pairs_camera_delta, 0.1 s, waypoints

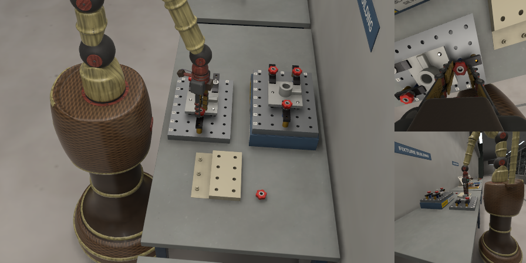R 11 -90 1852, 0 67 74, -34 70 -63, 37. Base. Camera 1427, 0 -67 -74

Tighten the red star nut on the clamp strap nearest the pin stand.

position x=+1 y=+1 z=+0 rotation rx=+0.1 ry=+18.0 rz=+19.8 grip=-11 | base forward=+0 left=-1 turn_left=+0.0
